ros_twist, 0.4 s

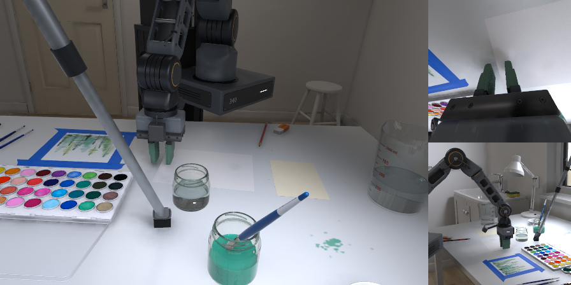R 269 -407 20, 1 0 -100, 80 61 1, 22. Camera 759 -800 358, -59 68 -43, 74 67 5

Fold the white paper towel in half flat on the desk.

twist: {linear: {x: 0.002, y: 0.000, z: -0.025}, angular: {x: 0.00, y: 0.00, z: 0.00}}
gripper: {position: 0.022}
